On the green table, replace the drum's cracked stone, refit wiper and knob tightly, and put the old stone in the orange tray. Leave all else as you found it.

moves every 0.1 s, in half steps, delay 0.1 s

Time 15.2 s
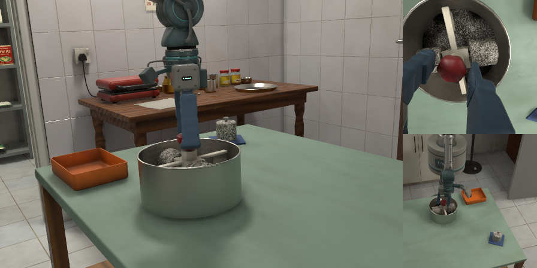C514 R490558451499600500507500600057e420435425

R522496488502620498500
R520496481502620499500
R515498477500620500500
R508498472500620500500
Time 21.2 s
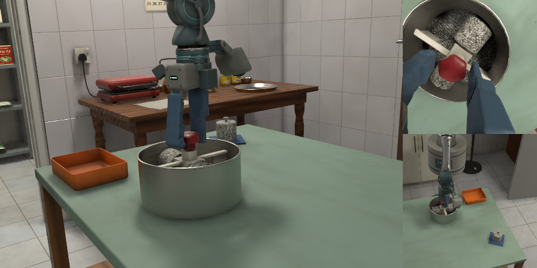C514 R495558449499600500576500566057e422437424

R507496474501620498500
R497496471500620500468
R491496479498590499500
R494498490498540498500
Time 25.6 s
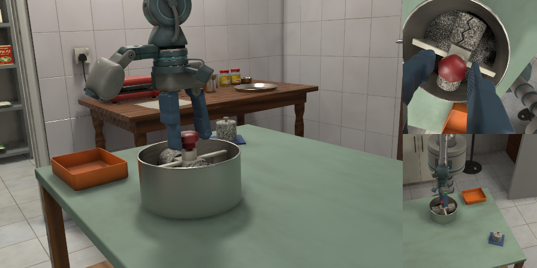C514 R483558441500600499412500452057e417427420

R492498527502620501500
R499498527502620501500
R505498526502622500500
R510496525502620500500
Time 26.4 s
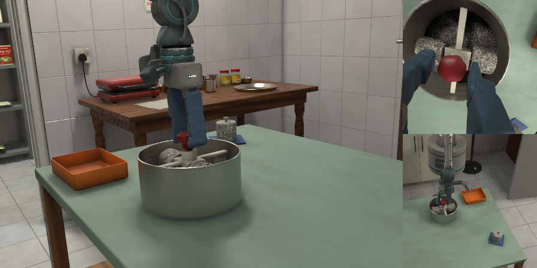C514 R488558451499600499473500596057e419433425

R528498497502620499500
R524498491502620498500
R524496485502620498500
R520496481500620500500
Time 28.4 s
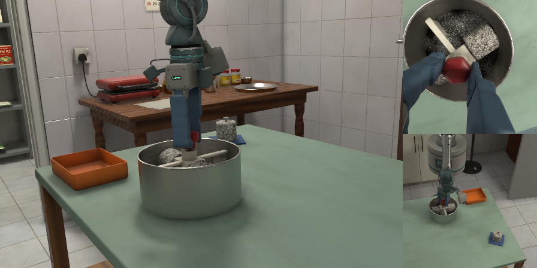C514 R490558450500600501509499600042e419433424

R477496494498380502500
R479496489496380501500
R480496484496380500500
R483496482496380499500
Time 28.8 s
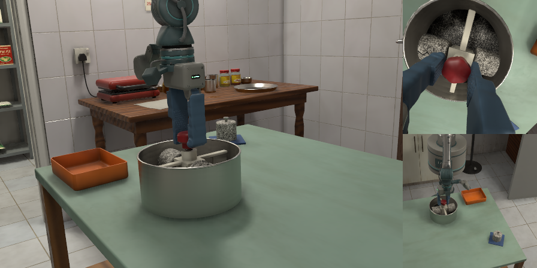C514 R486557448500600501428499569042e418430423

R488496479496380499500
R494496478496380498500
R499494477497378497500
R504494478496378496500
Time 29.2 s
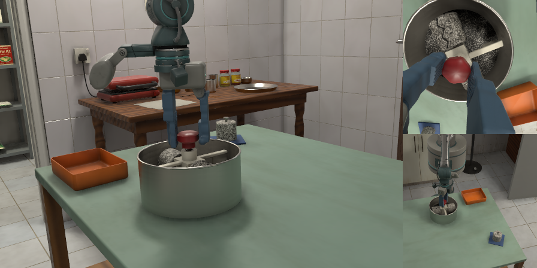C514 R484557444498600501401499486042e418429421

R507492479497380495500
R512490481498380495500
R514490486499380494500
R517490489499380496500
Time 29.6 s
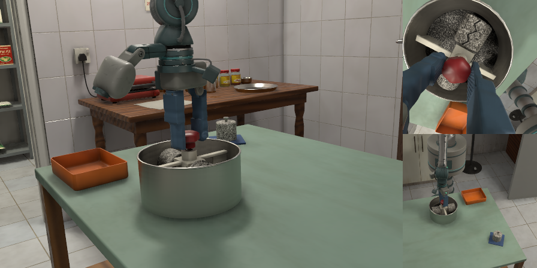C514 R487557440499600500449499414042e419429419

R519490493500380496500
R514490498501412496500
R506494499502460498500
hold
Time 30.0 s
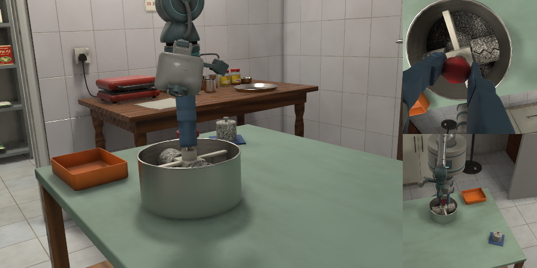C514 R490556439500600500509500400042e419430419

R498500498500500500500
hold
R498498500
hold
hold
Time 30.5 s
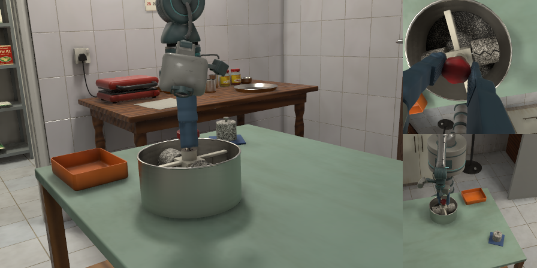C514 R490556439500600500509500400042e419430419

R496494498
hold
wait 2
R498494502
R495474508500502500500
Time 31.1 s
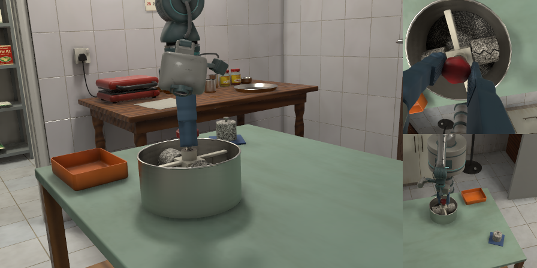C514 R490556439500600500509500400042e419430419

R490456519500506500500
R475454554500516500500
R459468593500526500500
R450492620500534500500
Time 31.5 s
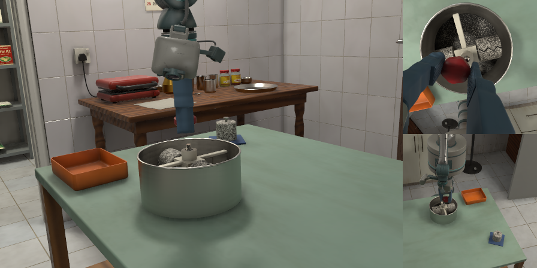C514 R486549447501600500501500400043e414425424

R447518625502536502500
R451550617502538502500
R457574606502536500500
R464600583502532500500
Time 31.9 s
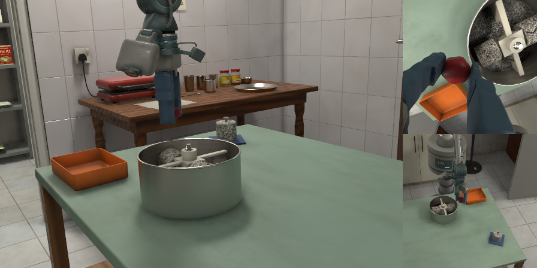C514 R476555473500600499473499404041e412432439

R474612558502526499500
R486604531504518500500
R492582512504510498500
R498552501502504499500
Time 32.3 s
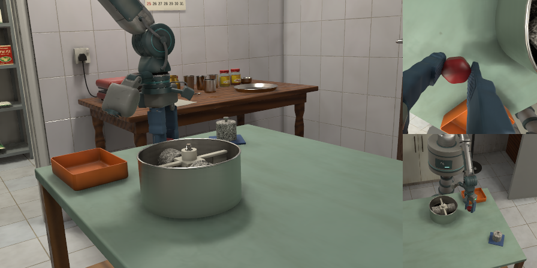C514 R472577485500600499457499410041e415446447

R499530498
R499512498
R499502498
hold
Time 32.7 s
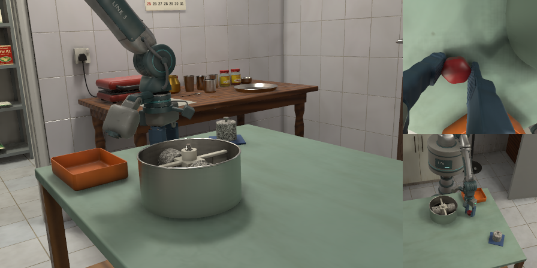C514 R472584485500600499456500410041e417450448

hold
hold
hold
R498496496
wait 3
R499498498502500499516
hold
hold
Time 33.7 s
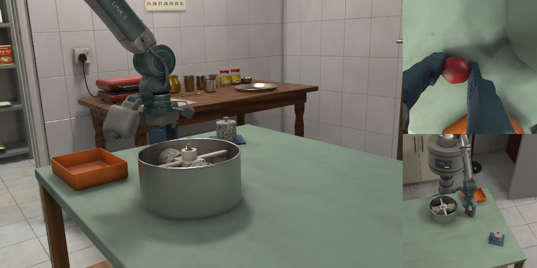C514 R472584485500600500456500410042e417450448

hold
hold
hold
R497484495
R496460491
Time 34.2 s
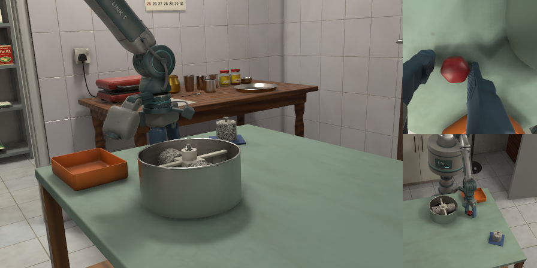C514 R472584484500600500456500410057e416449448

R498428486500504500490
R501398479500510500500
R511382459498520501500
R521384428498530501500
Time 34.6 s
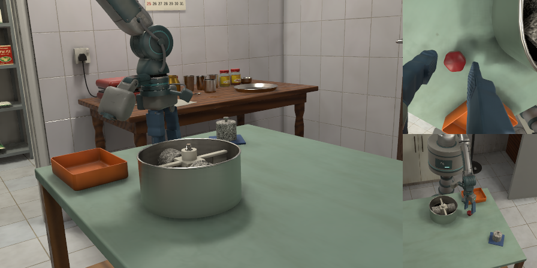C514 R472567481501600500452501412048e412435442

R529402402500536500500
R535422383501540502500
R537446378500540503500
R538470377499538501500
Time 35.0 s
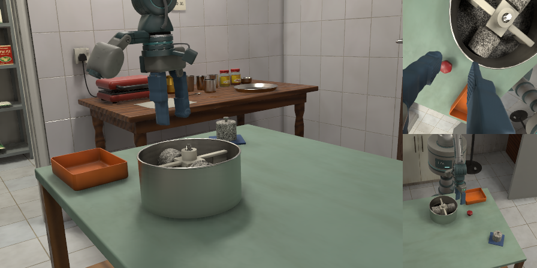C514 R479548460500600500430501428047e411423427

R531494399499530499500
R519516430498520499500
R508520463499510502500
R502512487499504502500
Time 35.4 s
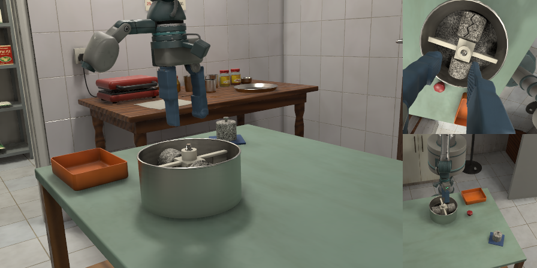C514 R485548442500600500418500443047e414424419

R499500497
hold
hold
hold
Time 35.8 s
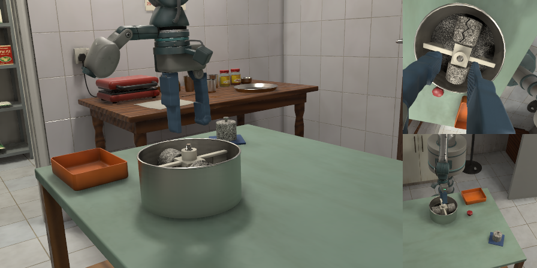C514 R485549441500600500417500444047e415424419

hold
R497498501
hold
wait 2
R500518500
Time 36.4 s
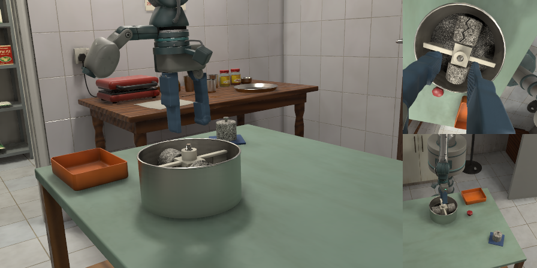C514 R485549441500600500417500444047e415424419

R502538501501502498500
R503550502
R503548502
R502540504
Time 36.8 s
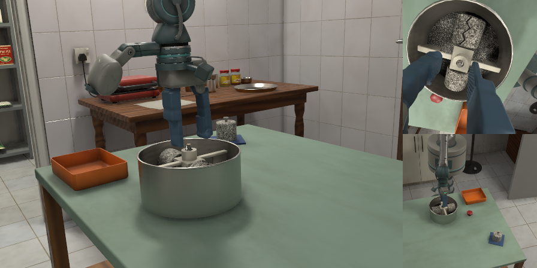C514 R486559442500600500417500445047e418430421

R502528504
R502514501
R500504500501500498464
R498498499
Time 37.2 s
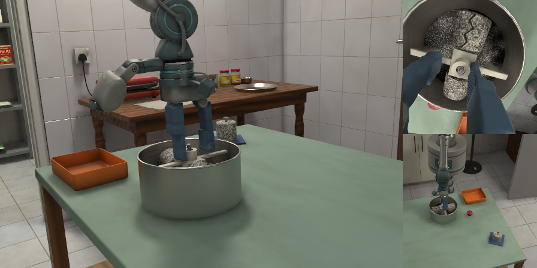C514 R486564443500600500417500445047e420433421

hold
hold
hold
hold
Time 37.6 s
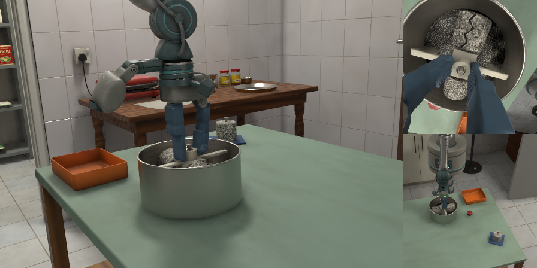C514 R486564443501600500417501445029e420433421

R498494499
R497476498
R498456499
R498438499
R499430497
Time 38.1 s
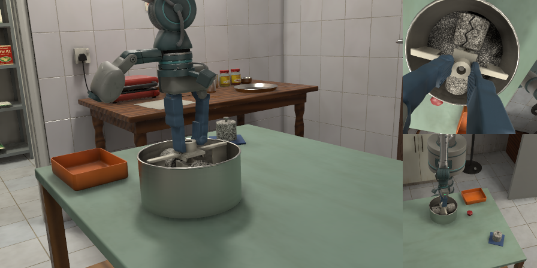C514 R486556443501600500417501445029e417428420

R500424493
R503424481
R517440442
R534462400
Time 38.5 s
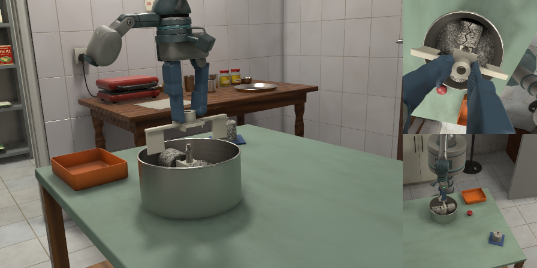C514 R488541437501600500417501445029e413421416

R541498374
R541530371
R538560379
R534580392
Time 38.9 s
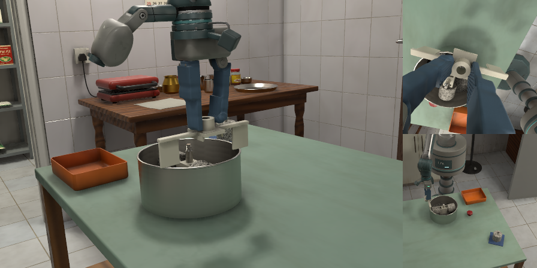C514 R497547411500600501417501445029e420426403

R525596416
R519598443497500498500
R508582470
R502558489
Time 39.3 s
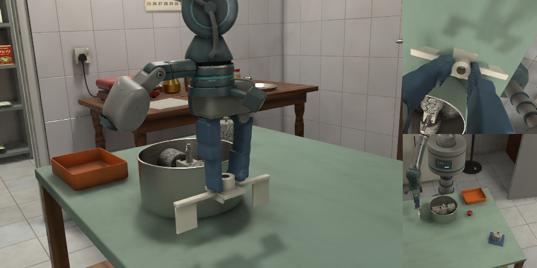C514 R502566398500600501417500445029e428440396

R498534499
R496520502
R496510502
hold
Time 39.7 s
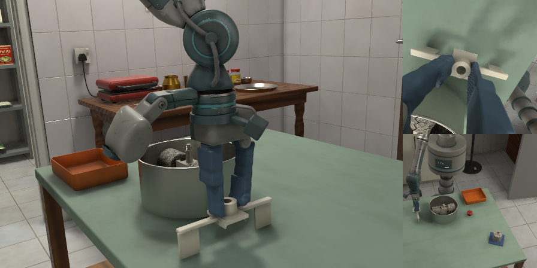C514 R502572397501600500417500445029e430443396

hold
R499500502500500500515
hold
hold
R497496501
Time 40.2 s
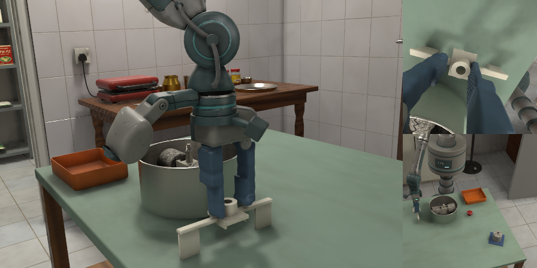C514 R502572397500600500417500445044e430444396

R496484499
R492466497
R488444507494500498528
R482428527483502496500
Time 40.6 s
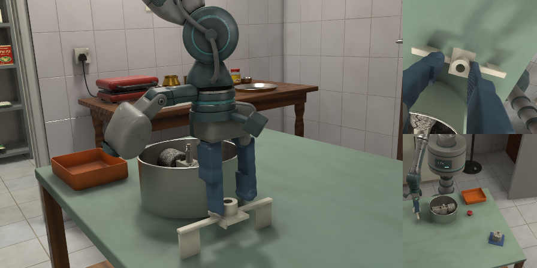C514 R501568397501600499417500445044e428439397

R476426554471504493500
R470434571463504488500
R467446581459502483500
R466454585460500477500
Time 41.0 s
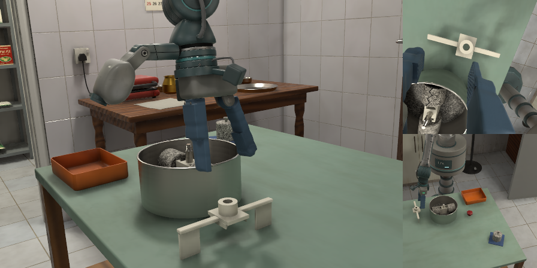C514 R496554408508597478415495447072e419427412

R469464584465496473500
R471474581471494470500
R474492567480494475500
R483510544486494484500
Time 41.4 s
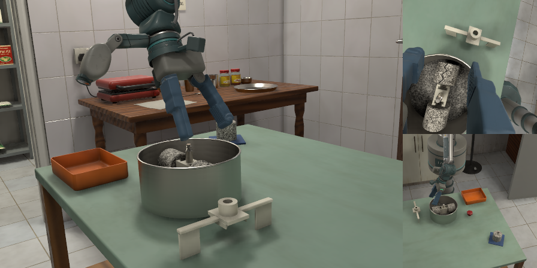C514 R490547426527586456416499446072e411424429

R492518519491496492500
hold
R497500498
R497496498
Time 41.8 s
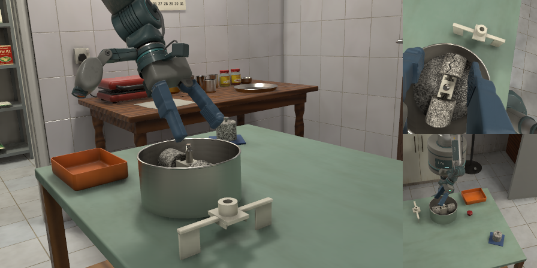C514 R489550430533581452417500444072e411426432

hold
R499508497
R503528492502502501500
R505546489
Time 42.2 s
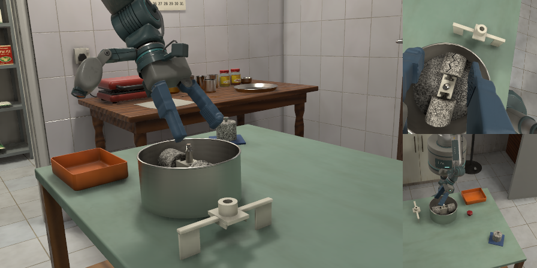C514 R489552430532582452417500444072e412428433

R506558487
R506556487
R504550491
R503540492
